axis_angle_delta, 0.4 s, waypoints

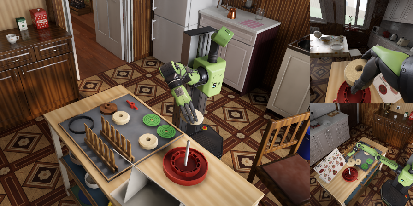R 543 -566 325, 30 31 -90, 90 -40 17, 96, tips 15 -12 123, 21 101 126, 3 102 126, -13 97 122. Base. Camera 1272 -1233 1093, -68 43 -59, 52 86 3

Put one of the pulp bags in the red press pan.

position: 1.4 -1.1 -4.9; rotation: 0.31 0.88 -0.35 4.7; gripper: 8.4; thumb: 0.0 2.1 0.5; index: -0.1 -0.9 0.2; middle: 0.1 -0.9 0.1; ring: 0.1 -0.3 0.0
base: 0.0 0.0 0.0
